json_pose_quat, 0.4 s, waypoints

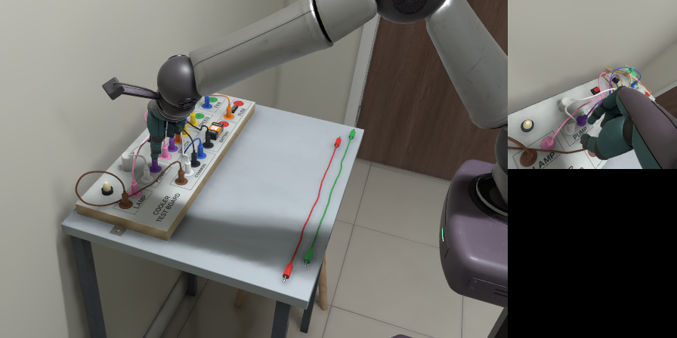R 697 51 930, 12 8 -99, 50 -86 -1, 8, tips 15 30 124, 15 63 125, 7 44 74, -10 40 66, -22 39 60. Base. Camera 288 787 1534, 22 -76 -61, -94 -32 7
{"arm": {"position": [0.697, 0.051, 0.930], "rotation": [0.022, -0.963, -0.260, -0.070], "gripper": 0.008, "thumb": [0.015, 0.030, 0.124], "index": [0.015, 0.063, 0.125], "middle": [0.007, 0.044, 0.074], "ring": [-0.010, 0.040, 0.066], "little": [-0.022, 0.039, 0.060]}, "base": [0.000, 0.000, 0.000]}

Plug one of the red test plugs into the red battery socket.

{"arm": {"position": [0.628, 0.069, 0.950], "rotation": [0.001, -0.999, 0.024, -0.025], "gripper": 0.009, "thumb": [0.015, 0.031, 0.124], "little": [-0.021, 0.039, 0.060]}, "base": [-0.001, 0.000, 0.000]}
